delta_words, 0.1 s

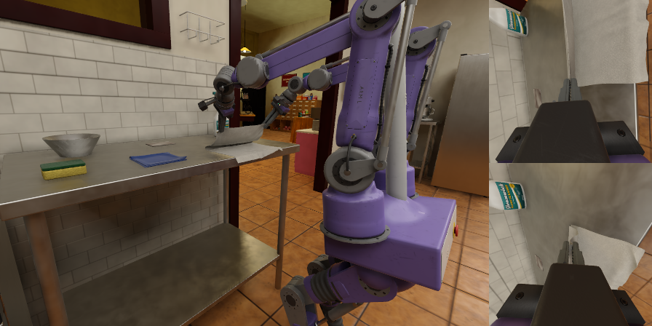R 103 99 1141, -54 76 36, 54 64 -55, 6. L -94 99 940, -15 71 68, 54 64 -55, 2. Camera 1102, 0 25 97, 100 -2 0

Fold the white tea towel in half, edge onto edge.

R right 21 down 29 near 22 tipaway 4 tipleft 4 close 1 L right 22 down 29 near 22 tipaway 4 tipleft 4 close 2
